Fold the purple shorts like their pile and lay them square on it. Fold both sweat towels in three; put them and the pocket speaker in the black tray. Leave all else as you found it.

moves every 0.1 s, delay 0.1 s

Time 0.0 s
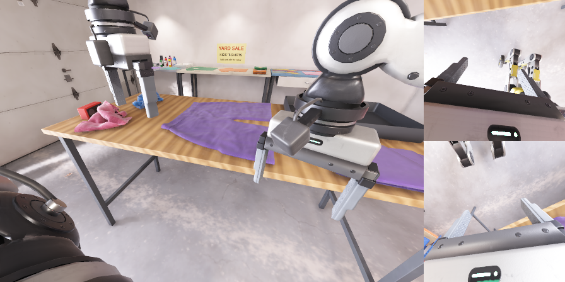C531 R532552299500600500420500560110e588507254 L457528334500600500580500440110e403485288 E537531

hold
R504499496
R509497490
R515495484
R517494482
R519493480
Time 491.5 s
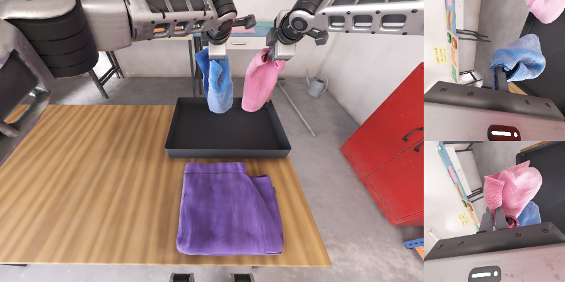C548 R548550402500563578500578437007e587506299 L501550402500563578501578437005e450512309 E500548

L501499502
R500500500501500500500 L501499500501501500500
hold
R501500500
hold
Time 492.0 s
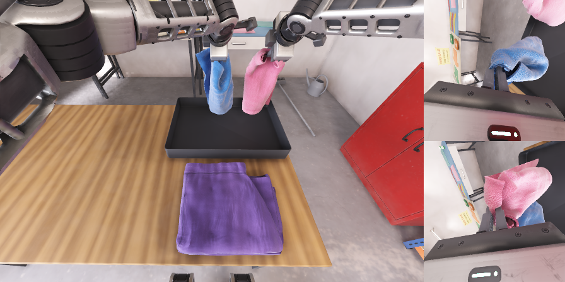C548 R548551403500562579500579438007e587507300 L502551403500562579500579438005e451513309 E500548

hold
hold
R500498500
hold
hold
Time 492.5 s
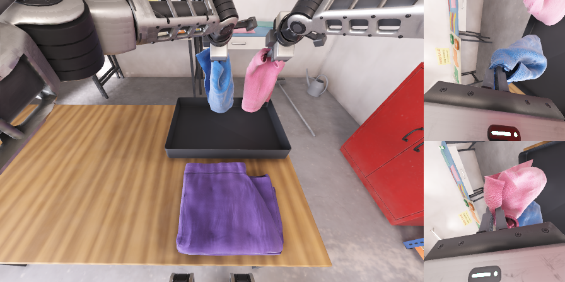C548 R548550403500562579500579438007e587507300 L502551403500562579500579438005e451513309 E500548

hold
hold
hold
hold
R500500500
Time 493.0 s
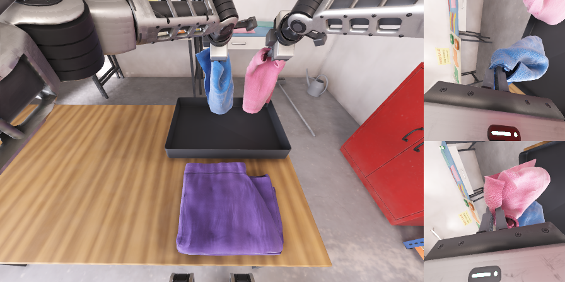C548 R548550403500562579500579438007e587507300 L502551403500562579500579438005e451513309 E500548

hold
hold
hold
hold
hold
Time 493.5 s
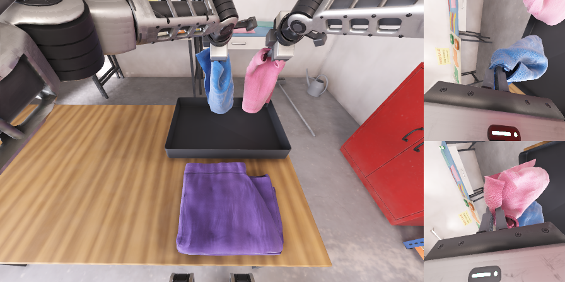C548 R548550403500562579500579438007e587507300 L502551403500562579500579438005e451513309 E500548

hold
hold
hold
hold
hold
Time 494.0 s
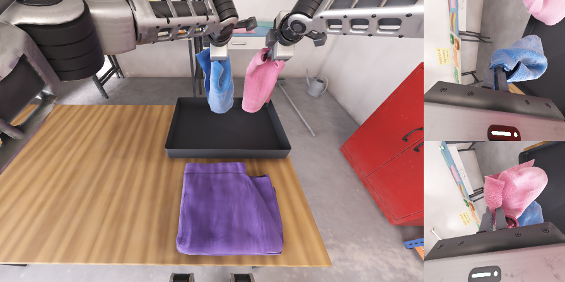C548 R548550403500562579500579438007e587507300 L502551403500562579500579438005e451513309 E500548

hold
hold
hold
hold
R500501504502500500500 L499500504502500500500
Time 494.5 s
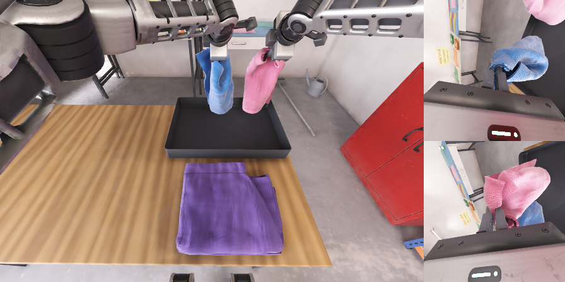C548 R548550403500562579500579438007e587507300 L502551403500562579500579438005e451513309 E500548

R500503509504500500500 L497501508504500500500
R500504512504500500500 L497502510504500500500e504501500
R501504512504500500500e493502504 L497501510504500500500
R501504511505500500500e494503504 L497500510505500500500
R501503511505500500500 L496501510505500500500
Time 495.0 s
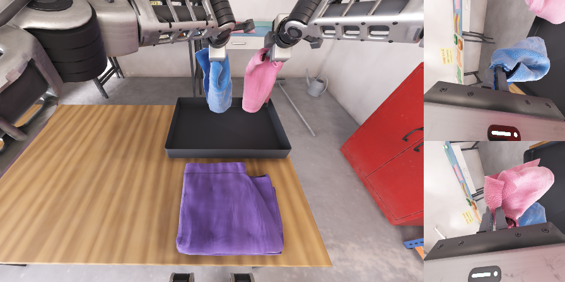C548 R548552407500558581500581442007e585508301 L501551407500558582500582442005e452514309 E500548

R500505512505500500500 L497502510505500500500
R500504512506500500500 L497502509505500500500
R500505511506500500500 L497502509505500500500
R501504510505501500500 L497502508506500500500
R501505510506501501500 L498502508506500500500
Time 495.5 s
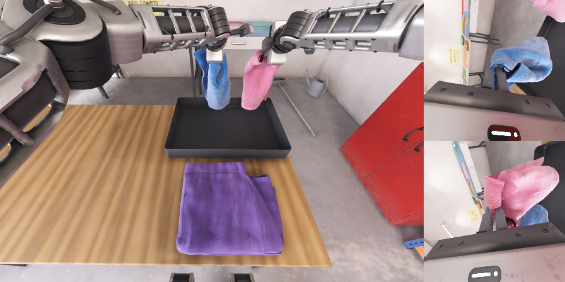C548 R548554414500550586500586450007e582512304 L499552412500551586500586449005e453517309 E500548

R500505509506500500500 L497503507506500500500
R501506508506500500500 L498503507506500500500
R500505507507500500500 L498504506506500500500
R500506506507500500500 L498504504507500500500
R500506505507500500500 L498504503507500500500
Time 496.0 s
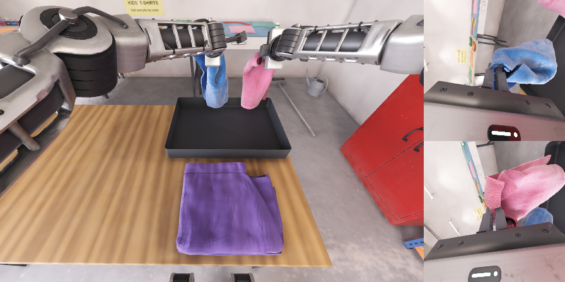C548 R549558418500542591500591458007e580518306 L498554416500542591500591458005e454520310 E500548

R500506502505500500500 L499504502505500500500
R501507500503500500500 L500505501503500500500
R501507498501500500500 L501507497501500500500
R500509495499500500500 L501508495499500500500
R499508492498500500500 L500509492498500500500
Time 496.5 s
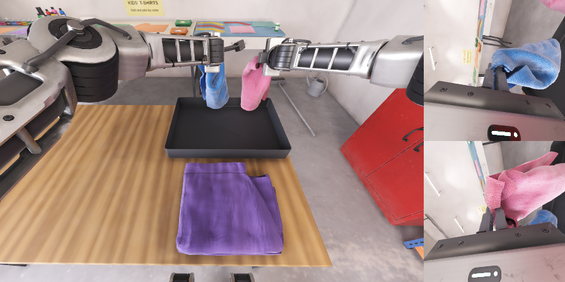C548 R549561419500536593500593464007e581523306 L498557416500536593500593464005e453522310 E500548

R499509489498500500500 L500509490497500500500
R500509487497500500500 L500510488497500500500
R500509486497500500500e508496496 L502511486497500500500
R500509485497500500500e509496495 L501512484497500500500
R500510483497500500500e510498495 L501512484497500500500
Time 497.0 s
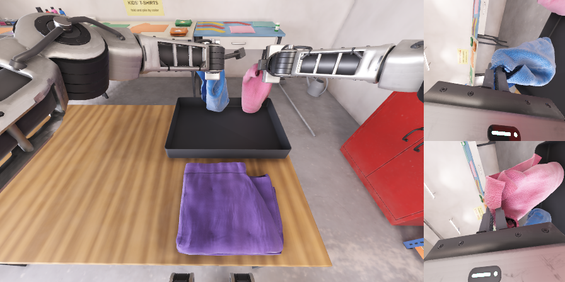C548 R548566413500540592500592460007e585523304 L498562410500540591500591460005e449521310 E500548

R499510482497500500500e510499495 L501512483497500500500
R500510482497500500500 L502512483497500500500
R499511483497500500500 L502512484497500500500e497496500
R500511484497500500500 L501513484497500500500
R499512484496500500500 L501513485496500500500
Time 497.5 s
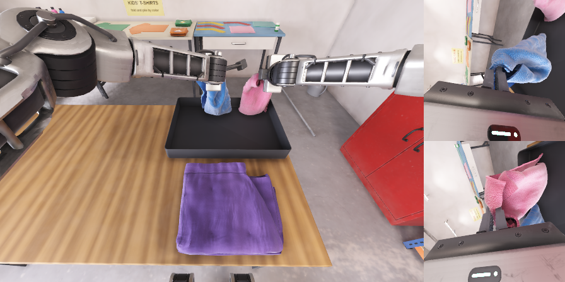C548 R548572404500545589500589455007e590522302 L499569402500545589500589455005e446520311 E500548

R500512484495500500500 L501514485495500500500
R499512484495500500500 L502514485495500500500
R499512484495500500500 L502514484495500500500
R500513483495500500500 L501514484494500500500
R500513483495500500500 L501514484494500500500
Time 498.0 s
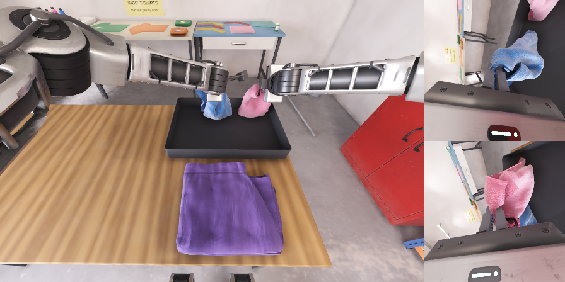C548 R548578395500552585500585448007e593522300 L500576393500552585500585448005e443520311 E500548

R499513483495500500500 L501514484495500500500
R499513484494500500500e502496498 L501514484495500500500
R499514484494500500500 L501514485494500500500e500499500
R499513485495500500500 L501514486494499500500
R500514485495500500500 L502514486494500500500
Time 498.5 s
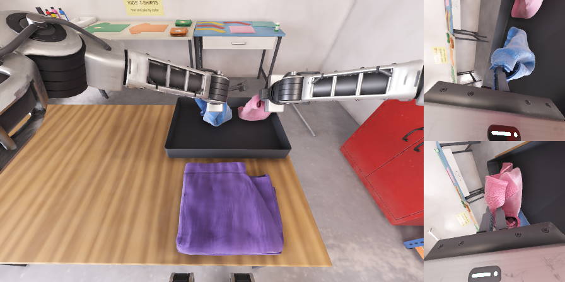C548 R548585387500560580500580440007e596522298 L500584385500560580500580440005e442521311 E500548

R500514486494500500500 L502515486494500500500
R500514487494500500500 L501515487495500500500
R500514487494500500500 L501515487495500500500
R500514487495500500500 L501515488494500500500
R500514488495500500500 L502514488494500500500
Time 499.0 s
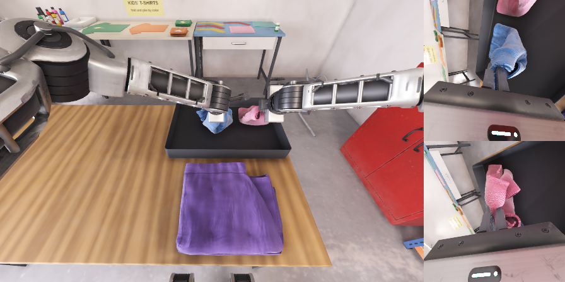C548 R548593379500567574500574433007e597523297 L501592378500567574500574433005e442523311 E500548

R500514489495500500500 L502515488494500500500
R499514489494500500500 L501515489495500500500
R499514489494500500500 L501514490495500500500
R499514490495500500500 L501514490495500500500
R500513490495500500500 L501513490495500500500
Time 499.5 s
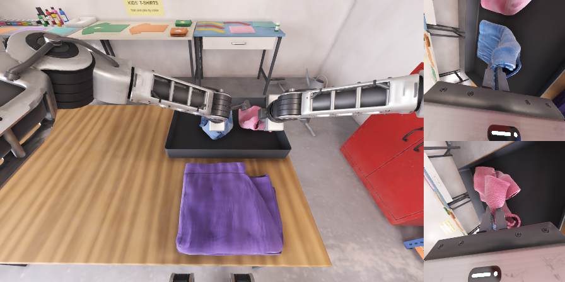C548 R547600373500574567500567426007e597525297 L502599372500574568500568426005e442526311 E500548

R500512491495500500500 L500513491495500501500e503503500
R500512492496500500500 L500512492495500500500e502502500
R500512493496500500500 L500512493495500500500
R500511494496500500500 L500512494495500500500
R499510495496500500500e497499502 L500511494496500500500
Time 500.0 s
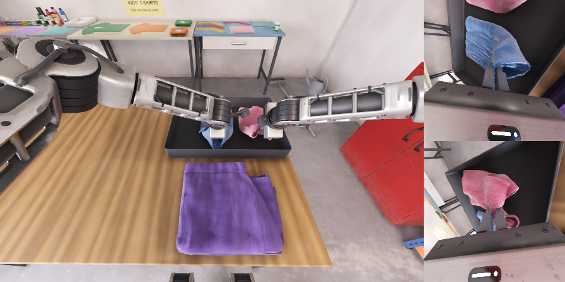C548 R547606369501579561500561421006e597526298 L502606368500579561500561421005e443528311 E500548

R500510495496500500500e497499502 L500510494497500500500
R500509495497500500500e499502501 L500510495497500500500
R500509495497500500500e500503500 L501510496497500500500
R500509496497500500500e497502502 L500509496497500500500
R500509496497500500500e499504501 L500509495497500500500
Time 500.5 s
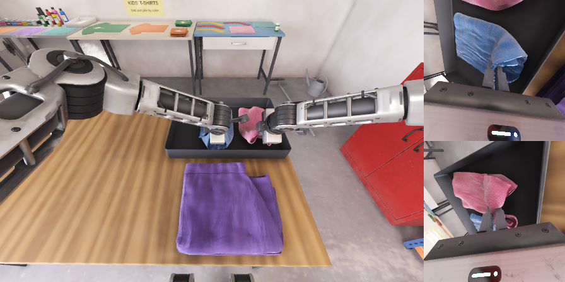C548 R547612366500582557500557418006e596528298 L502612365500582557500557418005e444531311 E500548

R500507497497500500500e501505500 L500507496497500500500
R501508497e502507498 L500508497497500500500
R500508497498500500500e501510499 L500508497497500500500
R500507497498500500500 L500507498497500500500
R500506498497500500500 L500507497
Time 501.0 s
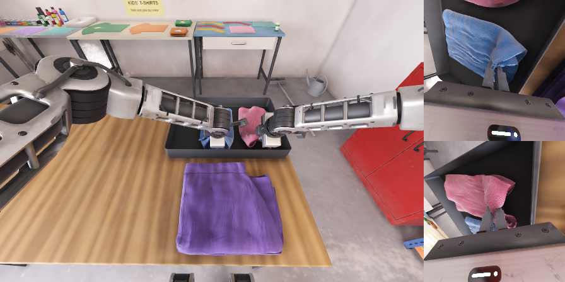C548 R547616364500585553500553415006e596531298 L502616363500585553500553415005e444534311 E500548

R500506498 L500507498498500500500
R499505498498500500500 L500505498498500500500
L500503499
hold
hold
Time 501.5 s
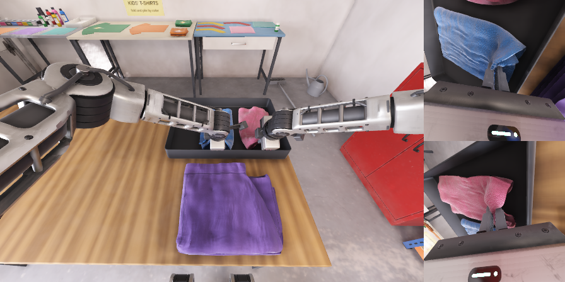C548 R547619363500587550500550413006e595533299 L502619362500586550500550414005e444536311 E500548

hold
hold
hold
R500501500
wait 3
R500501499 L500501499
R500502498 L500502499499500500500
R500503498 L500504498
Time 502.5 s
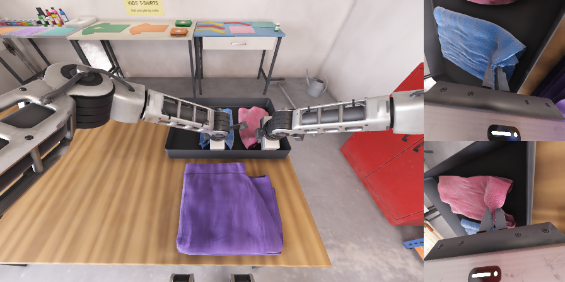C548 R547620363500586550500550414006e595533299 L502619362500586550500550414005e444536311 E500548

R501504497 L500504498
R500504497 L500504497
R500504497499499500500 L500504498499501500500
R500503497 L500504498
R500502498500500500523 L500502499500500500525
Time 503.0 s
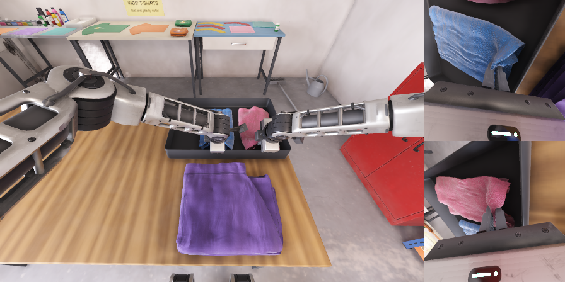C548 R547622362500587550500550413006e595534298 L502621361500587550500550413005e445537311 E500548

R500499502 L500499502
R500497505 L500497505
R500497505
hold
hold
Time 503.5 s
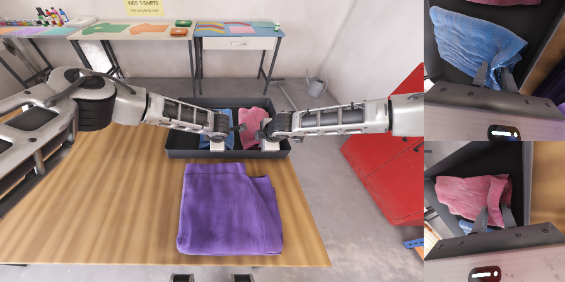C548 R547621363500587550500550413029e595534299 L502621362500587550500550413030e445537311 E500548

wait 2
R500497497499500500500 L500497498499500500500
R500494494498500500500 L500493495498500500500
R500491492498500500500 L500491493498500500500
R499490491497500500500 L500490492497500500500
R500489491497500501500 L500489491497500500500
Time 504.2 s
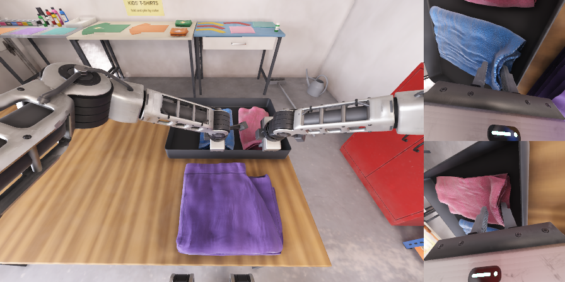C548 R547619361500588548500548412029e596532298 L502619360500588548500548412030e444536311 E500548

R500488492496500501500 L499487492497500500500
R500486494496500500500 L500486494496500500500
R499485496496500500500 L500485496495500500500
R500484497496500500500e499487500 L500484498495500500500
R501483498495500500500e499489500 L500483499496500500500e498489500
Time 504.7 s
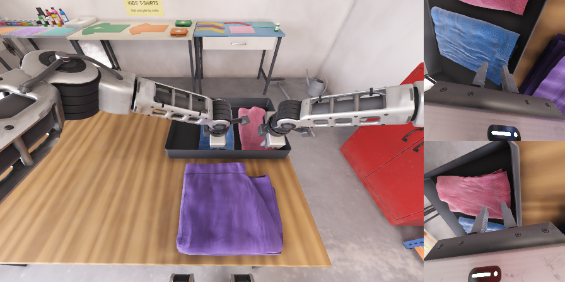C548 R547612357499591542500542409029e598528296 L502612357500591542500542409030e441531311 E500548

R500483499495500500500e500489499 L500483500496500500500e500488500
R500483500496500500500 L500483500495500500500
R500483501496499500500 L500483501495499500500
R500483501495500500500 L500483501496500500500
R501484501496500500500 L500484502496500500500
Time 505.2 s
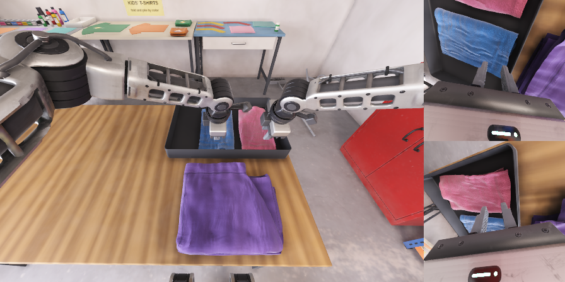C548 R547602357499594535500535406029e599521296 L502602357500594534500534406030e440525311 E500548

R500485502496500500500 L500485502496500500500
R500486502496500500500 L500486502497500500500
R500487503497500500500 L500487503497500500500
R500488502498500500500 L500489503497500500500
R500491502498500500500 L501491503498500500500
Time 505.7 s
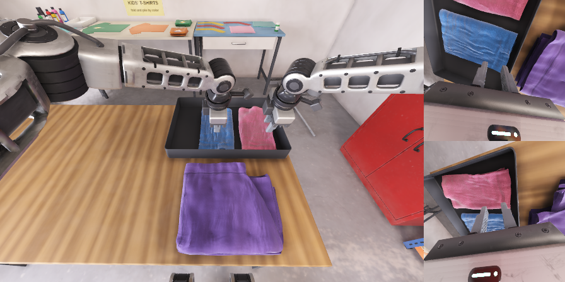C548 R547594358499596528500528404029e598518296 L502594358500596528500528404030e440523311 E500548

R500494502 L500494502499500500500
R499498501
hold
hold
R502500502500497499500
